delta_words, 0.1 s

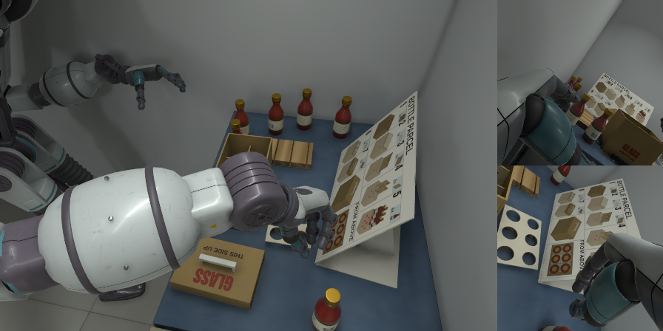R 98 579 347, 20 95 -23, 67 3 74, 13, tips 21 41 154, 30 74 155, 5 75 154. L -312 631 946, 47 28 -84, -88 24 -41, 119, tips 21 13 152, 30 -130 154, 6 -130 154. Camera 776, -2 72 70, 100 3 0

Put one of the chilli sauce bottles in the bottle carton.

R right 14 near 43 tipnear 1 cw 6 close 1t500500500i500500500m500500500
